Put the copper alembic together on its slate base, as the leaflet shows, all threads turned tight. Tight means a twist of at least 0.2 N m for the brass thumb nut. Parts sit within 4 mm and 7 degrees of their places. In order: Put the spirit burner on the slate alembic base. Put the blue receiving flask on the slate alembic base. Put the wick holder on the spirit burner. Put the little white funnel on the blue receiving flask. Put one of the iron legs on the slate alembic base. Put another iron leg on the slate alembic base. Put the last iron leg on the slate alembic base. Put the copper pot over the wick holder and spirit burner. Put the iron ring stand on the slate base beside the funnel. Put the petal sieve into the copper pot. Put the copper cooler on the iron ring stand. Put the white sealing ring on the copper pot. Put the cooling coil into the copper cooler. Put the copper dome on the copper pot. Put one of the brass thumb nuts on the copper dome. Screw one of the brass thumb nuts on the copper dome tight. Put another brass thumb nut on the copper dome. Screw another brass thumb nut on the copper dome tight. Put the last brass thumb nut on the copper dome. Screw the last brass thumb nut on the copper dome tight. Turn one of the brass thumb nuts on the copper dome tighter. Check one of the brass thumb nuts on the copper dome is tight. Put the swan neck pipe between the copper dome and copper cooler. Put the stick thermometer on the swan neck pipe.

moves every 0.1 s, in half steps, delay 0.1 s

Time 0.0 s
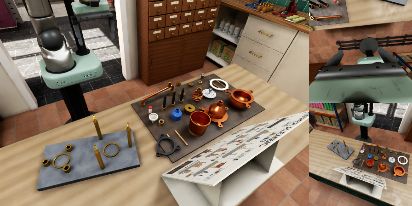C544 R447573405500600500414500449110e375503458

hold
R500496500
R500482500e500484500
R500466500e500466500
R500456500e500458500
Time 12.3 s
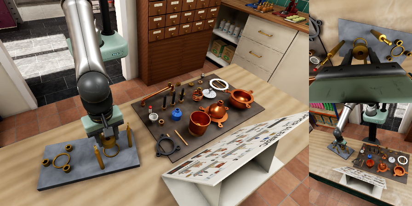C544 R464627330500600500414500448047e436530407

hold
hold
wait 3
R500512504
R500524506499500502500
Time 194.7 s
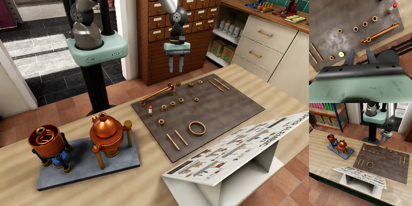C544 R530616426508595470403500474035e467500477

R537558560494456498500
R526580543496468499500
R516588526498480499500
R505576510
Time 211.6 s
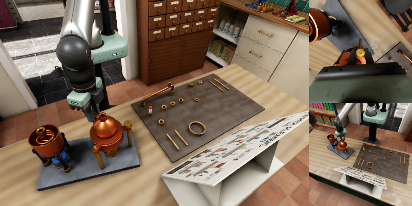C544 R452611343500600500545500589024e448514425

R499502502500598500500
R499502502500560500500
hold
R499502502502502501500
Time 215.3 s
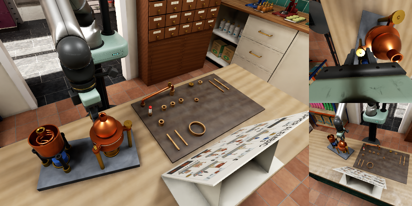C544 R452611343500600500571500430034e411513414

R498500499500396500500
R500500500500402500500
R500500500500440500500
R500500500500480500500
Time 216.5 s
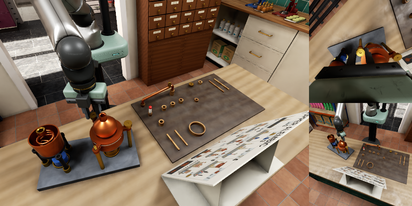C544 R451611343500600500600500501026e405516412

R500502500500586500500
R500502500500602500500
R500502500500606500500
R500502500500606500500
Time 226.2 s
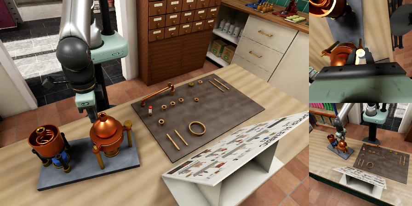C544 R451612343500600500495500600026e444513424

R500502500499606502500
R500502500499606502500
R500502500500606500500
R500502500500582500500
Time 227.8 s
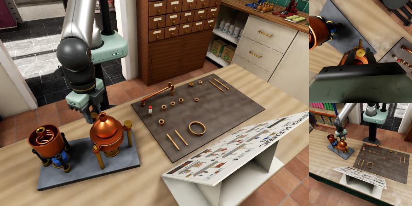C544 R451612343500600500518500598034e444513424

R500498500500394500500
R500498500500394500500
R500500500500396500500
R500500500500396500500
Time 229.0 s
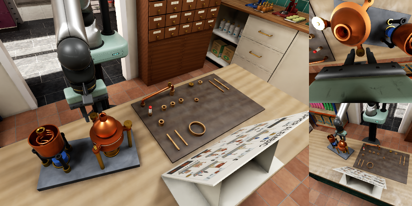C544 R451612343500600500425500434034e424510418

R500500500500394500500
R500500500500394500500
R500500500500394500500
R500500500500394500500
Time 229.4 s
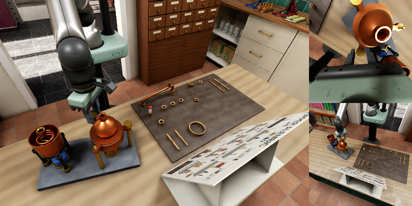C544 R451612343500600500497500400034e418511416

R500500500500396500500
R500500500500396500500
R500500500500394500500
R500500500500394500500
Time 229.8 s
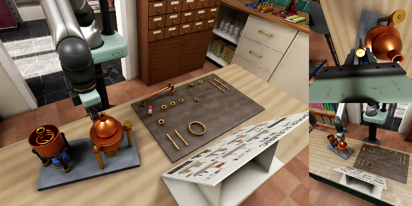C544 R451612343500600500571500430034e411513414

R500500500500394500500e465516486
R500500500500402500500
R498500499500440500500
hold
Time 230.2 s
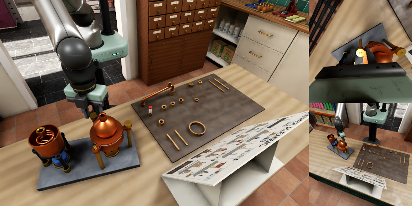C544 R451612343500600500600500497034e405516412

hold
hold
R500500500500500500466
hold
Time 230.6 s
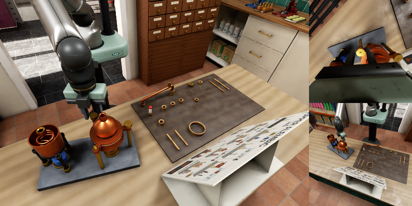C544 R451612343500600500600500501032e405516412

hold
hold
R500500500500526500500
R500502500500568500500
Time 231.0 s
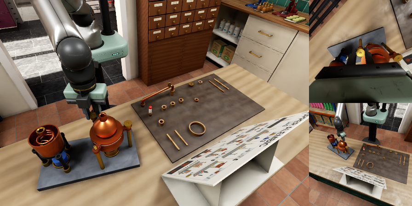C544 R451612343500600500600500493024e406516412

R500502500500596500500
R500502500500604500500
R500502500500606500500
R500502500500606500500
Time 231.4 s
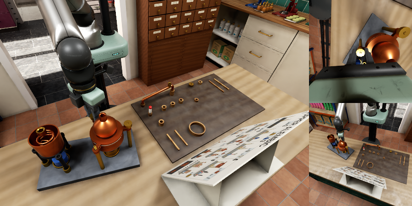C544 R451612343500600500566500425024e412513414

R500502500500604500500
R500502500500604500500
R500502500500606500500
R500502500500606500500
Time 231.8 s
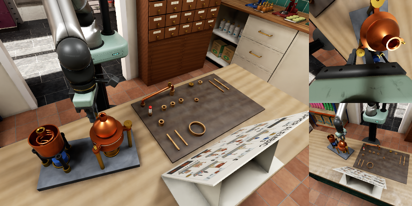C544 R451612343500600500490500400024e419511416

R500502500500604500500
R500502500500604500500
R500502500500606500500
R500502500500604500500
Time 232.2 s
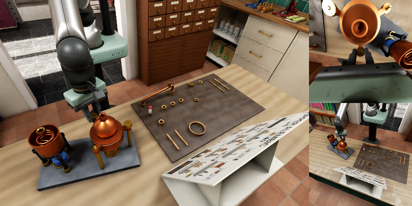C544 R451612343500600500427500431024e424510418

R500502500502604501500
R500502500502606501500
R500502500500606500500
R500502500500604500500
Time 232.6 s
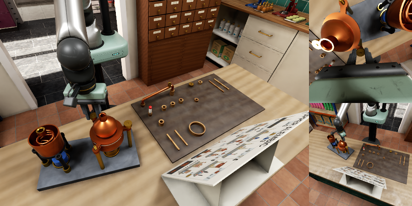C544 R451612343500600500401500516024e432510420

R500502500500606500500
R500502500500606500500
R500502500500604500500
R500502500500604500500
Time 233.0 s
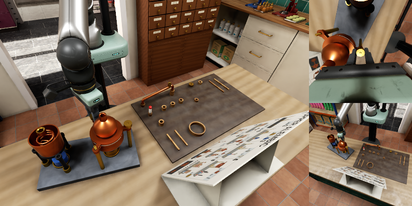C544 R452612343500600500444500583024e439511422

R500502500500606500500
R500502500502606501500
R500502500502604501500
R500502500500606500500
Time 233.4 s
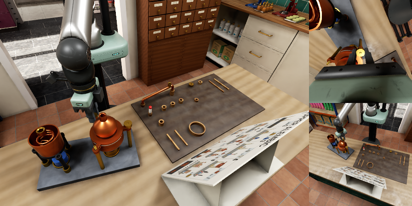C544 R452612343500600500522500598024e445513424

R500502500500582500500
R500502500500538500500
hold
hold
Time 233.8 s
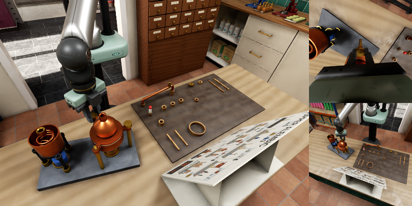C544 R452612343501600500557500582024e448515425

R500502500502498501511
hold
hold
hold
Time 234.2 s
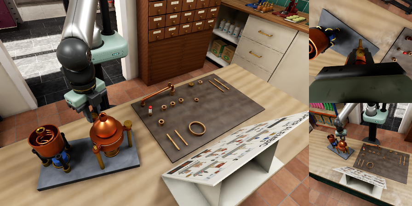C544 R452612343500600500556500583028e449515425

hold
hold
R498496499
R500480500
R501460503
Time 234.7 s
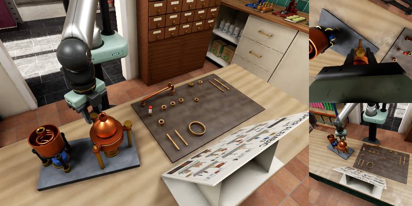C544 R451612343500600501556499583035e448514425

R508436507500494500500
R518424516499484502500
R537446536501466503500
R559480553501452503500
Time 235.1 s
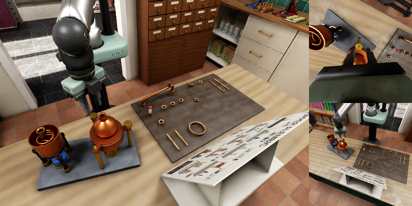C544 R454598346500600500548500588035e447507432

R566506561501446503500
R566516561501444503500
R565520560500444504500
R566520561500444504500
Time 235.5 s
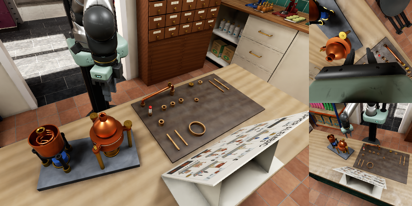C544 R469599359497600500508500600035e450503440

R566518561501444503500
R565518558501444503500
R565520558499444504500
R567520559499446504500
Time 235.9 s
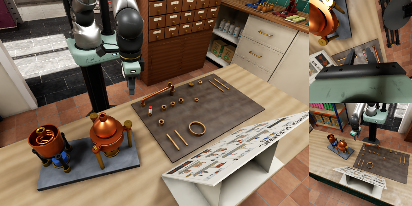C544 R482603371495600499469500595035e453502445

R566518561499446502500
R565518558497444501500
R567520559497444501500
R569520559499444504500
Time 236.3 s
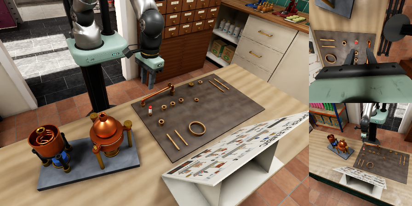C544 R499608386495600494428500570035e457501452

R567520559497444503500
R567518559497446501500
R566518561497446501500
R567520559497444501500
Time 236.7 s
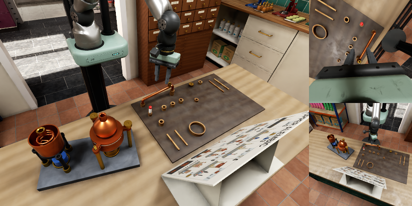C544 R514612399496599490406500533035e462502456

R569520559498444499500
R569520559496444499500
R569520559496444499500
R569518559496444499500
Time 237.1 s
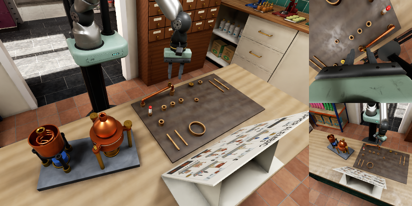C544 R527616411500599487400500495035e466504459

R569518559496446499500
R568520561498446499500
R569526559499444497500
R562536555497448497500
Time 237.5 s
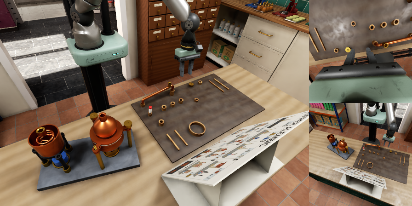C544 R545621426508599487414500448035e473510460

R545556539498464499500
R527574524500480500500
R511566511501490498500
R502542505
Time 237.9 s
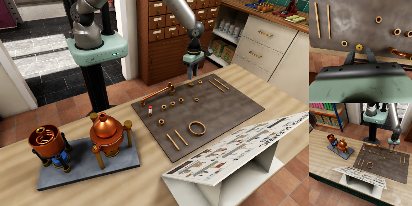C544 R553635434511599488429500429035e480519460

R500518500
R501506498
R500500500
hold
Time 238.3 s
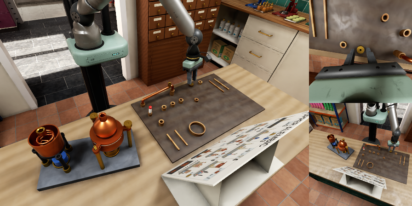C544 R554638434512599488430500429035e481520459

hold
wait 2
R500512500498500499500
R500526500
R500528500
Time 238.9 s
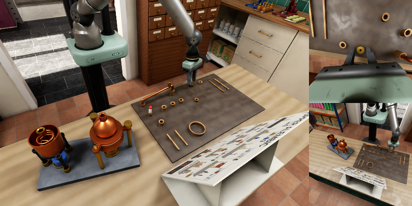C544 R554640434513598488430500429035e482521460

R499522497
R498512499
hold
hold
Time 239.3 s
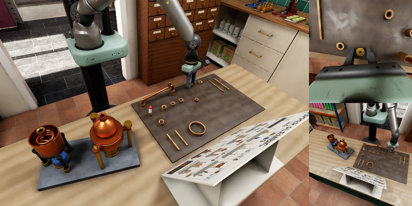C544 R553644434513598487430500429035e483523460

R500500500500500500465
hold
hold
hold
R500496500
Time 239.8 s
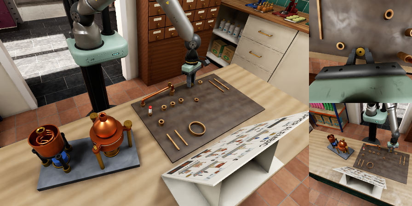C544 R553644434513598487430500429026e483523460

R500478500
R499456497
R493432491
R486414481
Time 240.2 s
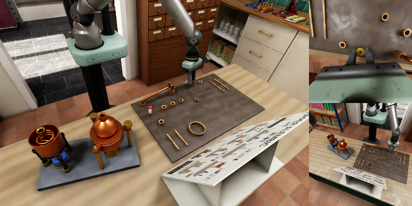C544 R553635433513598487430500429026e479518460

R473412466500502500500e450450485
R462420450500504500500
R448436435501504503500
R442454428501504503500
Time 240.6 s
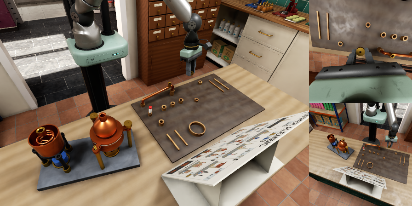C544 R544617423512598487428500430026e468507456

R439466420500506500500
R435472419500506500500
R435474419500506500500
R436476417500506500500
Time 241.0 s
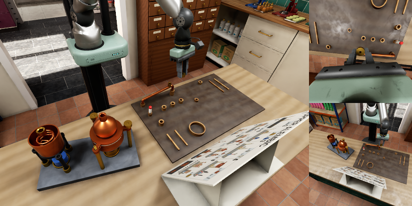C544 R530610405512598487425500433026e458503449

R436474417500504500500
R435474419499504502500
R437474419499506502500
R437474419500506500500
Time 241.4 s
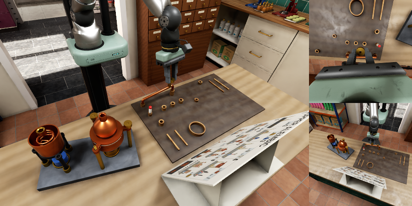C544 R516605386511598486423500436026e449501443

R436474417500506500500
R436474417500506500500
R438476417500506500500
R436476417
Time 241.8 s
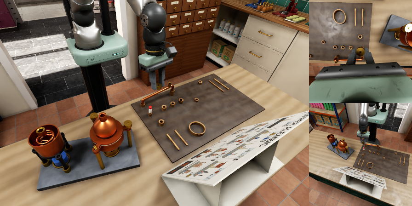C544 R502599368510599486420500440026e442501437

R436474417498504499500
R435474419498506499500
R435474419500506500500
R436474417500506500500
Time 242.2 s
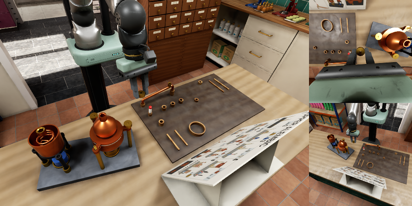C544 R487593349510598486418500443026e436504430

R436474417500506500500
R435476419500506500500
R435478419
R435482419497504501500
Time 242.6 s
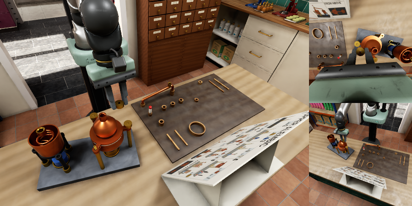C544 R473587331510598486416500446026e431511420

R439504420497506501500
R445532427500506500500
R460560448
R477576472
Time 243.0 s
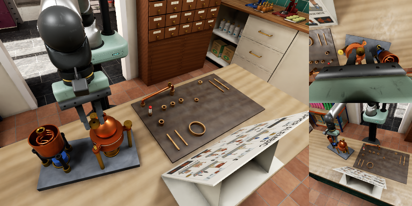C544 R461594315509599485414500449026e428523409

R492566488
R497546497
R498520499
R500504500
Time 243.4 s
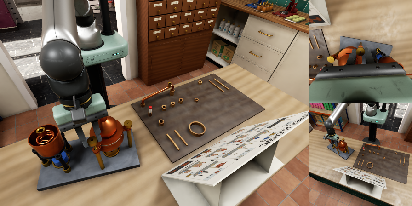C544 R460604314509598485414500449026e428527407

hold
hold
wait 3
R501512503
R501522503
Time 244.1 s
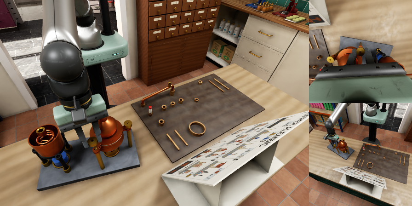C544 R460605314509598485414500449026e428527407

R501524503
R500522500
R500518500
R500514500
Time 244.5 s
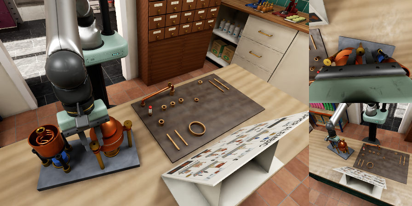C544 R460610314509598485414500449026e428528406

R500508500
hold
hold
R500506500500518500500
R500506500500538500500
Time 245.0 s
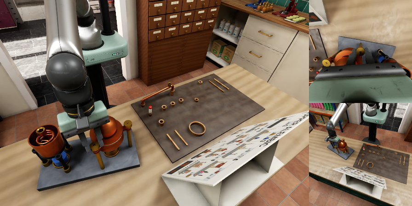C544 R460611314509598484413500451026e429528406

R500506500500554500500
R500506500501564498500
R500506500501568498500
R500506500500568500500
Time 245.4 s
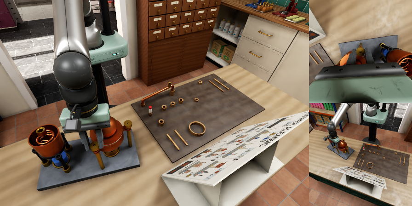C544 R460611314502598482400500491026e435528408

R500506500502568501500
R500506500503568499500
R500506500500570500500
R500506500500570500500
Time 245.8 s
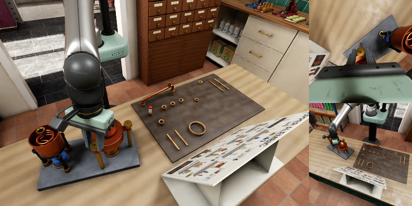C544 R460611314493598484409500542026e441533408

R500506500500568500500
R500506500500568500500
R500506500500570500500
R500506500500568500500
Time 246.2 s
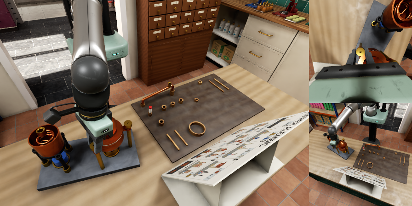C544 R460611314485598490443500582026e444541406

R500506500500558500500
R500506500500544500500
R499506502500524500500
hold
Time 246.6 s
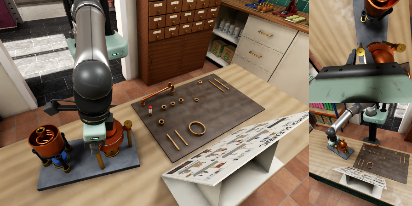C544 R460611314483598496478500598026e444548403

hold
R500506500500500500510
R500506500500500500508
hold
